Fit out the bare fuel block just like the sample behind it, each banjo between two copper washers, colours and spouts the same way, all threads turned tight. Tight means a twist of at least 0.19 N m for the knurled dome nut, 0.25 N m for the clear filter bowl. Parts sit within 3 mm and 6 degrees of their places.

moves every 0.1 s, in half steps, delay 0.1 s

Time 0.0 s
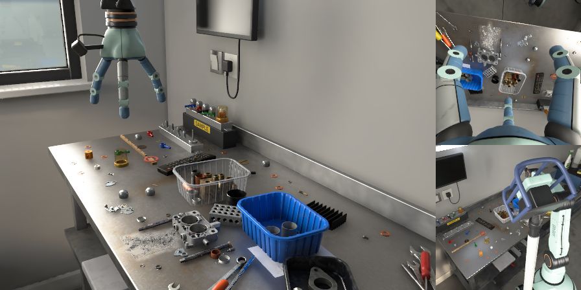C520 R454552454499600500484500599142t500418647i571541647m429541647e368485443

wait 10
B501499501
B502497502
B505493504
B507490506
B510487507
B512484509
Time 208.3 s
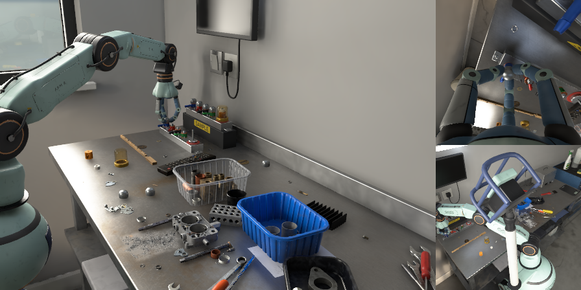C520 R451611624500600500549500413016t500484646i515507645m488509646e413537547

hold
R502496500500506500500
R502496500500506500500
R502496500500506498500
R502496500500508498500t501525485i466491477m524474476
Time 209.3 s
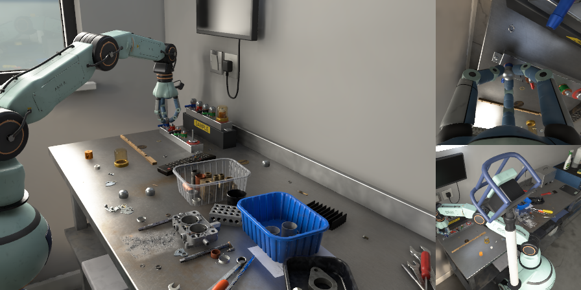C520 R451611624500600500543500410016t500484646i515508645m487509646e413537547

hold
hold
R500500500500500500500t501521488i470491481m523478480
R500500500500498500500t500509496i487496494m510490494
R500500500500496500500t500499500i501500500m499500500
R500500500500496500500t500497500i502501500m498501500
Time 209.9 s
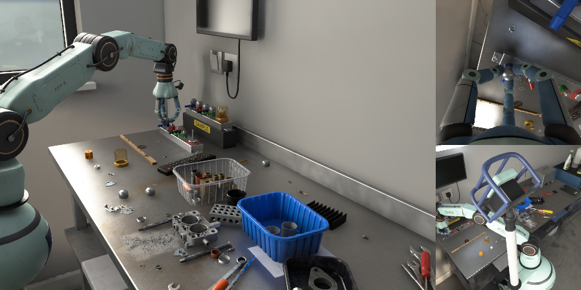C520 R451611624500600500545500410017t500484646i515508645m486509646e413537547

R500500500500498500500t500497500i502502500m497501500
R500500500500498500500
R500500500500498500500i501501500
R500498500t500499500m499501500
R500494500t500498500i501501500m498501500
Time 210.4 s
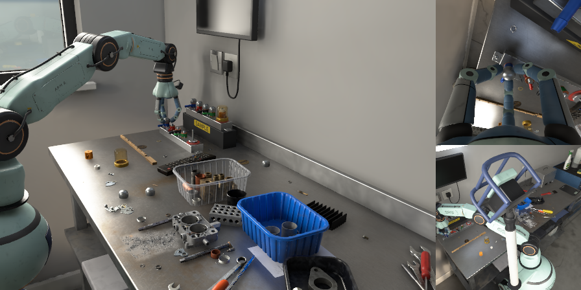C520 R451611624500600500547500412024t500480646i518510646m483510646e413537547

R500488500
R500484500i501501501
R500480500t500499501i501501501m498500501
R500478500
R500478500m499500500
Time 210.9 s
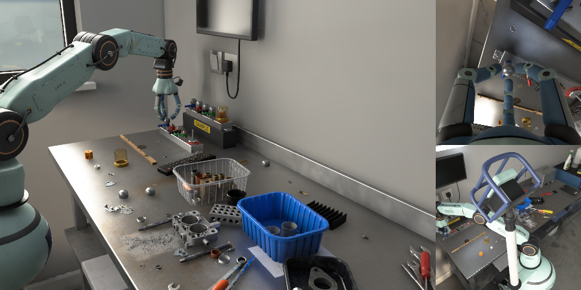C520 R451607624500600500547500412028t500478646i519511646m481511647e412536546

R500486500
R500494500
hold
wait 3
R500502500
hold
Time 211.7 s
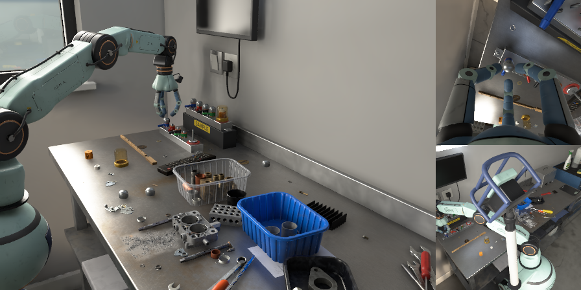C520 R451604624500600500547500412028t500478647i519511647m481511646e412536546

hold
hold
R499474486500486500500t500496500i503502500m497502500
R497448466500470500500
R496450435500458500500
R495466409498450500500
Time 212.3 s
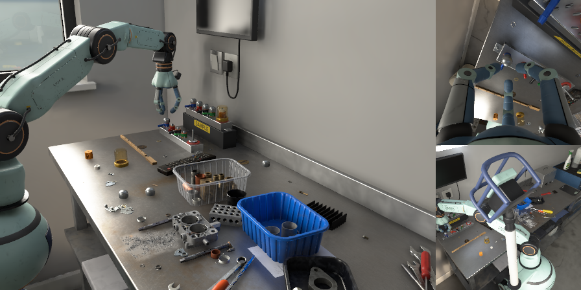C520 R451599621500600500556500417033t500475647i521512647m479512646e412529543

R494482397498448500500
R492492395500448500500
R492496395500448500500
R492498395498446500500
R494500397498448500500
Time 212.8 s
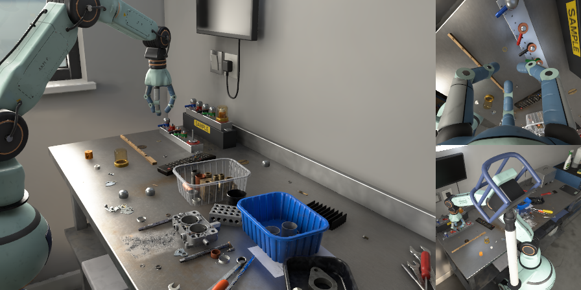C520 R449594594500600501589500454036t500474647i522513647m478513646e407503521

R494502397498448500500
R492500397498448500500
R492500397496448500500
R494500397496448500500
R494500395498446500500
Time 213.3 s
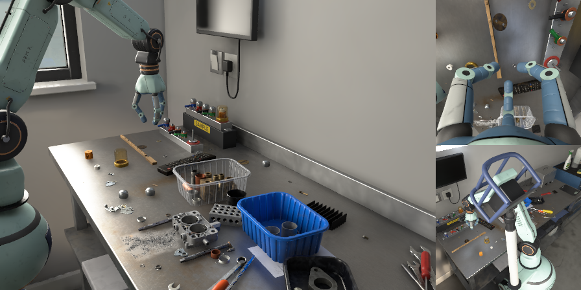C520 R447594565500600501600500502036t500474647i522513647m478513646e401490502

R494500395498446500500
R494500397498448500500
R494500397498448500500
R494500395496448500500
R494500397496448500500
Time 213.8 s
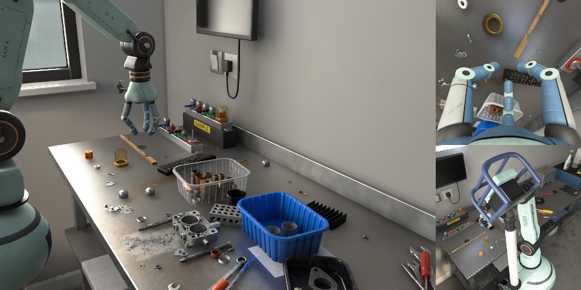C520 R445594536500600501586499551036t500474647i522513647m478513646e391483486

R494500397498448500500
R494502395496448500500
R494506395496446500500
R496516397496446500500
R496528401496448500500
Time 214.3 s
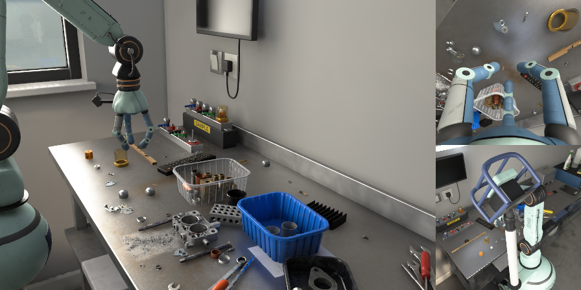C520 R442595507500600501551499586036t500474647i522513647m478513646e379480477

R496550413496448500500
R498568434498450500500
R500574456498454500500
R502564480496464500500
R503536494498480500500
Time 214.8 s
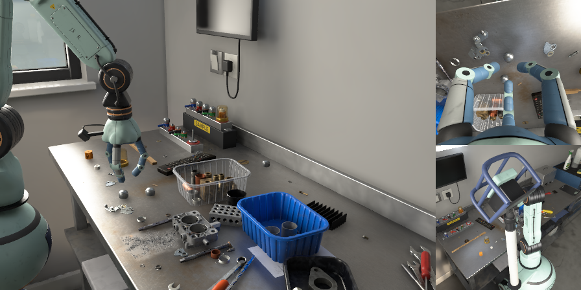C520 R441609487500600501506499600036t500474647i522513647m478513646e384481479

R500514498
hold
R500500500
R500502502
R493514505
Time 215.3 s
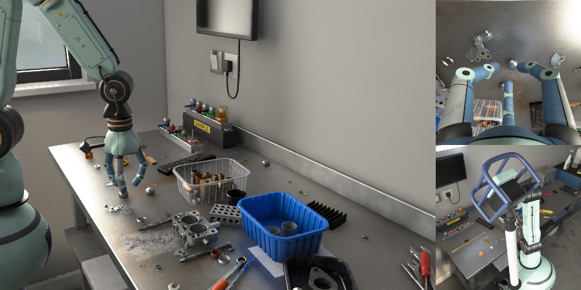C520 R441614486500600500497500600036t500474647i522513647m478513646e389482480

R485528507
R489532505
R498528502
R500518500
hold
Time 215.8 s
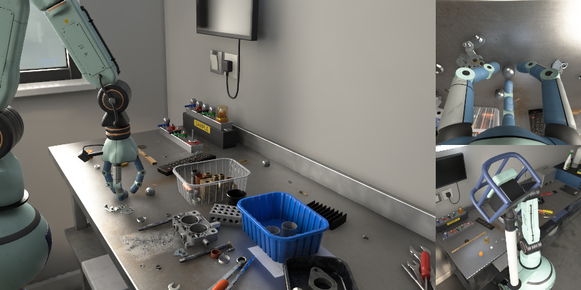C520 R439620487500600500497500600036t500474647i522513647m478513646e394483481

hold
Rt500505500i496497500m504498500
hold
Rt500505500m504498500
Rt500505500i496498500m504497500
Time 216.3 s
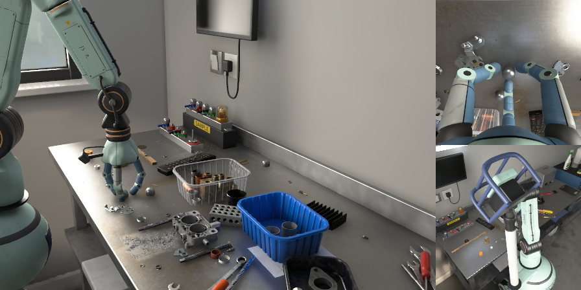C520 R439621487500600500497500600030t500477647i520511647m480512646e394483481

Rt500505500i496498500m504497500
Rt500505500i496498500
Rt500505500i496498500m504498500
Rt500502499i498499499m502499499
Rt500504498i494497497m506497497
Rt500505497i493496496m507496496
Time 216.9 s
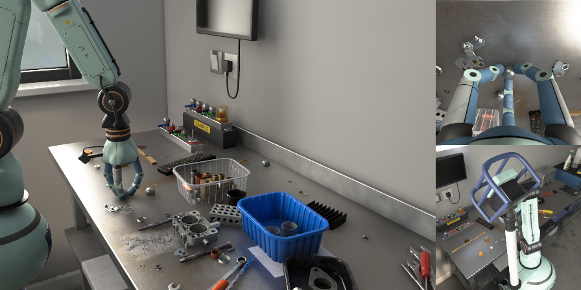C520 R439620487500600500497500600020t500483647i516509647m484509647e394483481

hold
hold
R500464504500486500500
R501428510500472500500
R502410524500462500500
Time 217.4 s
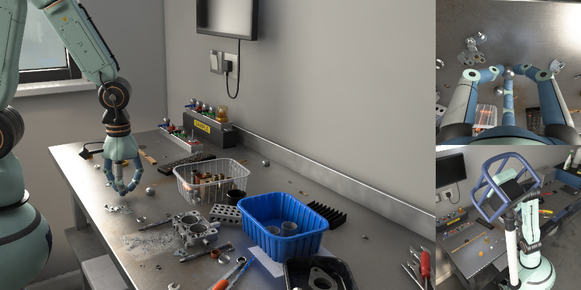C520 R439615488500600500490500599019t500483646i515509646m485509646e391482481

R506406543500454500500
R510418567500450500500
R512440586500450500500
R514464600500450502500
R518482608500450502500
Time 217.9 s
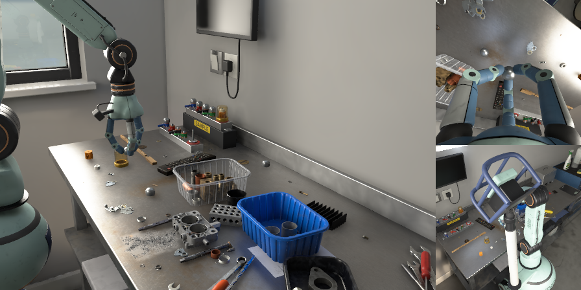C520 R442595504501600499448501586019t500483646i515509646m485509646e377480476

R517494610502450500500
R515498612502450500500
R515500612502450500500
R515500612502450500500
R517502614502448500500
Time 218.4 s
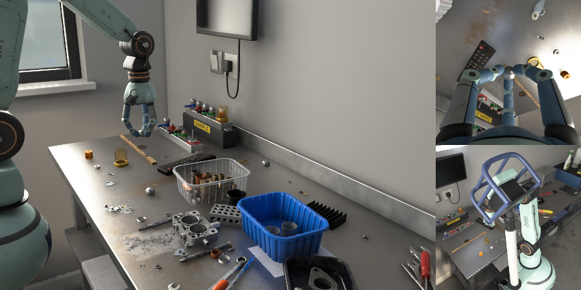C520 R446593534500600499415501553019t500483646i515509646m485509646e390483484

R517502612502450500500
R517502612502450500500
R515500612502450500500
R515500612502450500500
R515502612502448500500
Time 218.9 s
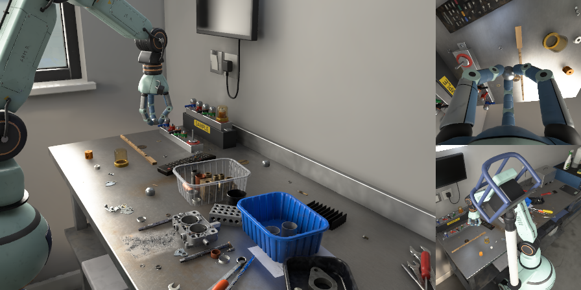C520 R451593564500600499400500507019t500483646i515509646m485509646e402490501

R515502610502450500500
R517502612502450500500
R517506610502450498500
R515512610502448498500
R516524606502450500500
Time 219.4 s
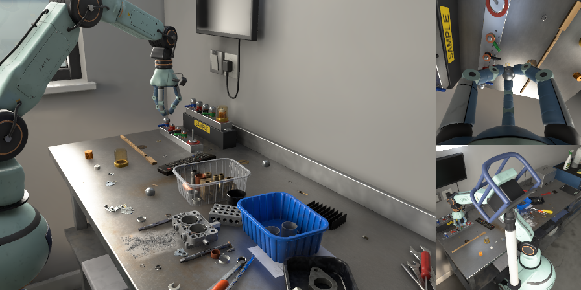C520 R455594595500600499408500460019t500483646i515509646m485509646e410505522

R515538596502452500500
R512552567502458498500
R506556539502468498500
R502536516502482500500
R501512506502494500500
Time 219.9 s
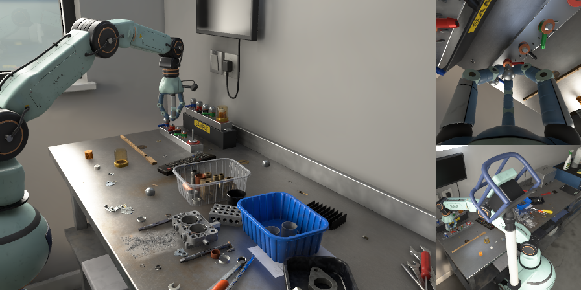C520 R458605613500600499430499429019t500483646i515509646m485509646e415526539

Ri495495497
hold
hold
R502504498
R502508498
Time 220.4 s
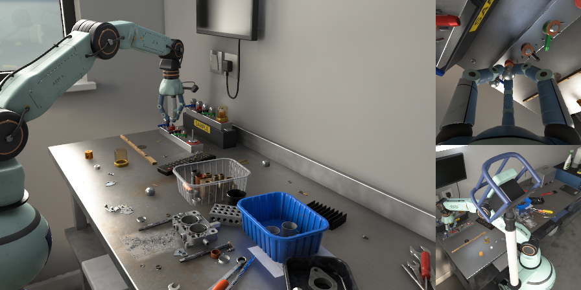C520 R458606614500600500430500428019t500483646i516508646m485509646e415527540

R502508500
R500508500i494497497
R500508500
R500508500
R500508500
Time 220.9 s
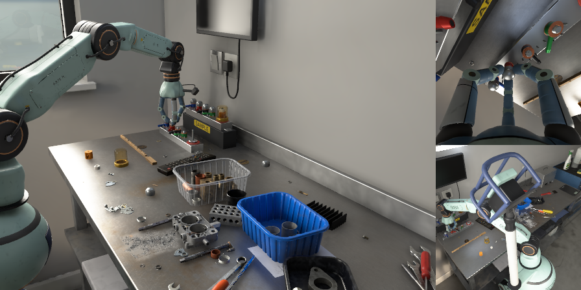C520 R458608614500600500430500428019t500483646i516509646m485509646e416528540

R500506500
R500506500
hold
R500500500
hold
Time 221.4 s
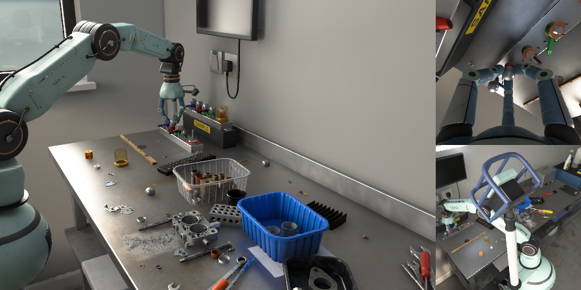C520 R458609614500600500430500428018t500483646i516508646m485508646e416528540

hold
hold
hold
hold
R500500500500550500500t500508497i490495496m508494496
R500500500500600500500t500510495i487493494m511493494
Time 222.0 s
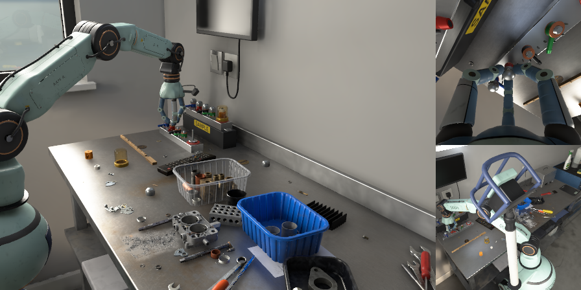C520 R458609614500600500426500432018t500483646i516508646m485509646e416528540

R500502502500614500500
R500502502500618500500t500510495m512493494
R500500500500618502500
R500500500502618502500
R500502500502616500500
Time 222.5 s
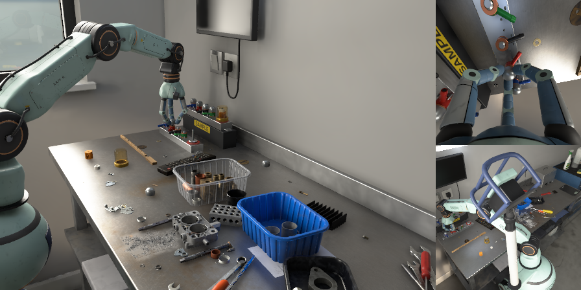C520 R458609614500600500406500534017t500484646i515509646m485508646e416528540

R500502500500620500500
R498500502500618502500
R500502502500618502500
R500502500500618502500
R500500500502616500500
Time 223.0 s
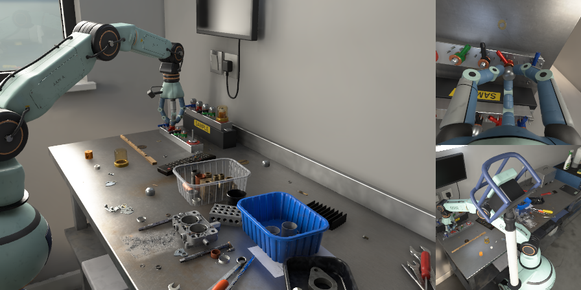C520 R458609614500600500491500600017t500484646i515509646m485508646e416529540

R500502500502616500500
R500502500500618502500
R500502500500618502500
R500502500500618500500
R500500502502620500500
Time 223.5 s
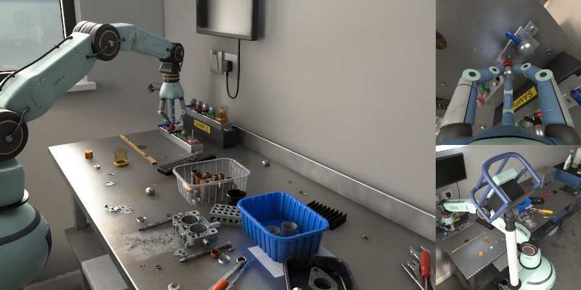C520 R458609614500600500585500553017t500484646i515509646m485508646e416528540

R500502502502618500500
R500502500500616502500
R500502500500618502500
R500502500502616500500
R500502500502616500500
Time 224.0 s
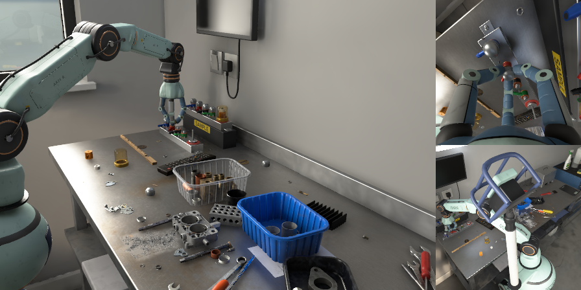C520 R458609614500600500584500445017t500484646i515509646m485508646e416529540

R500502500500616502500
R500502502500618502500
R500502502500618500500
R500500502500610500500
R502500500500568500500
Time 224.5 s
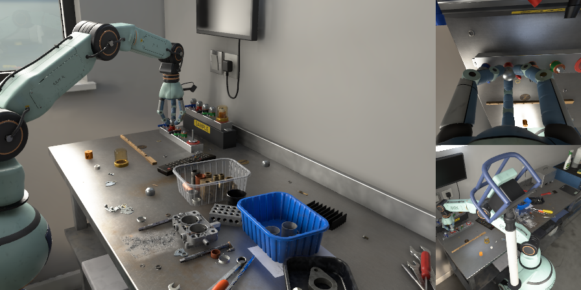C520 R458609614500600500489500401017t500484646i515509646m485508646e416528540

R502502500500524500500
hold
Rt500509496i488491493
Rt500507497i491493495m509495495
R500500500500498500500t500502499i497498499m503498499
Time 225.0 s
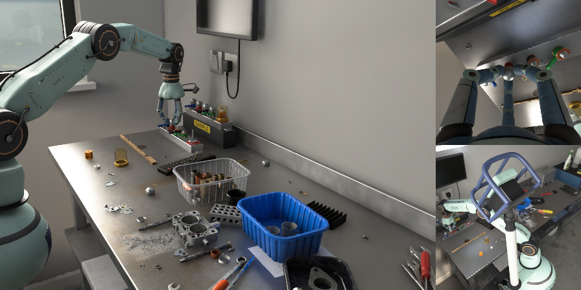C520 R458609614500600500469500405017t500484646i515509646m485508646e416528540

R500500500500490500500t500499500i501501500m499501500
R500502500500448498500t500497500i503502500m497502500
R500502500500406498500
R500500500500386500500
R502498500500384500500t500499500
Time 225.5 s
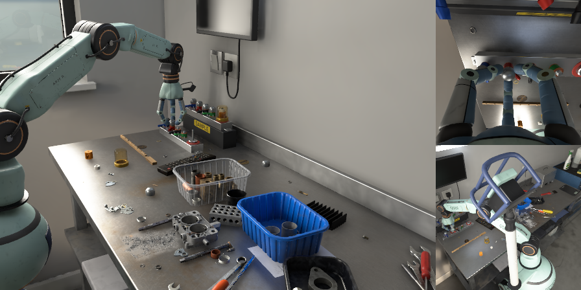C520 R458609614500600500517500402024t500481646i517510646m481510646e416528540

R502500500500384498500
R500500500500380498500
R498500500498380500500
R500500500498384500500
R500500500500382498500
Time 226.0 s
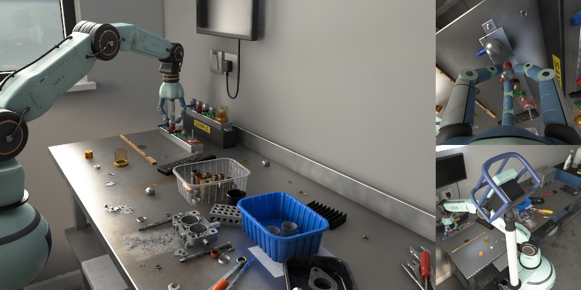C520 R458609614500600500596500472025t500480646i518511646m482511646e416528540

R500500498500382498500
R500498498500382500500
R502500500498382500500t500501499
R502500500498382498500
R500500500500382500500
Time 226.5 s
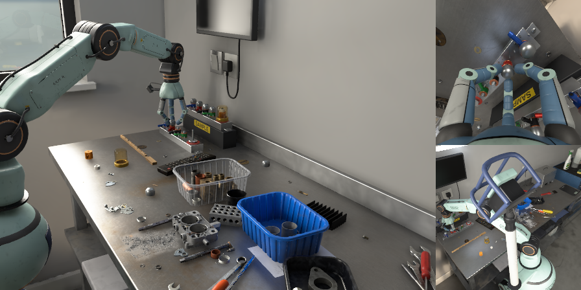C520 R458609614500600500566500575026t500479646i518511646m482511646e416528540

R500500500500386500500
R500500500500384498500
R500500500498382498500
R500500500498382498500
R500500500500382500500
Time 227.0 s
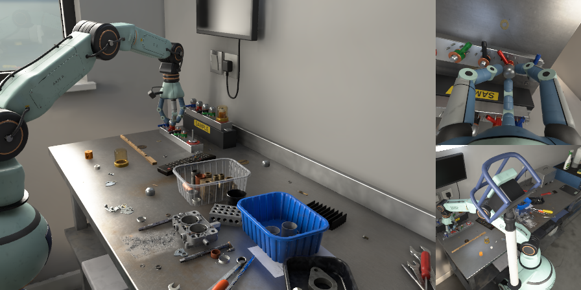C520 R458609614500600500463500593026t500480645i518511646m482511646e416528540

R500498500500384500500
R500500500498384498500
R500500500498382498500
R500500500500382500500
R500500500500382500500
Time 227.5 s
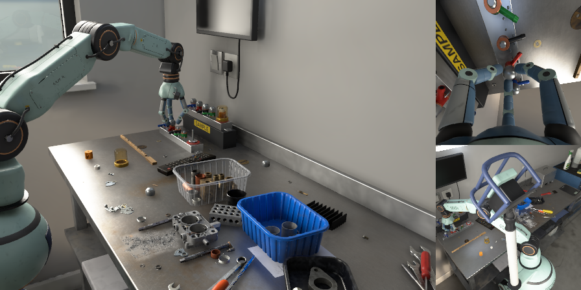C520 R458609614500600500400500508026t500480645i518511646m482511646e416528540

R500500500500382498500t500499501
R500500500500390498500t500502502i497498501m503498501
R500500500500434500500t500502501
R500500500500486500500t500504500i497498500
R500500500500548500500t500506500i495497500m499501500
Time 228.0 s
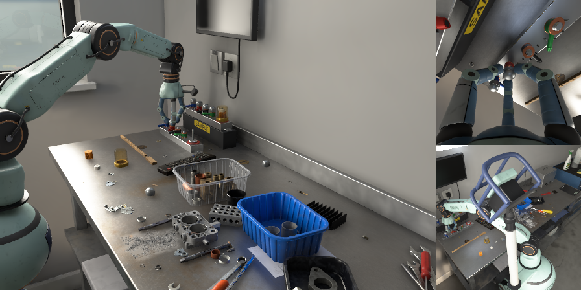C520 R458609614500600500428500430022t500482647i517510647m482510647e416528540

R500500500500596500500i499499499
R500500500500614500500t500500499i497499499m503498499
R498500500500616502500t500503497i491498495m509495496
R498500502502620502500t500507496i486495493m514492494
R500500502502620500500t500510495i483493491m514492493
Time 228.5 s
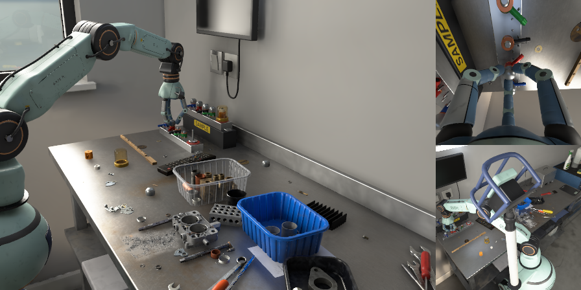C520 R458609614500600500401500515019t500484646i517508647m484509646e416528540

R500498502500616500500i483494492
R500498502500616502500i482495492
R500498502502616502500i483496493
R502498502502618500500i482497492m511492494
R502498504500618500500
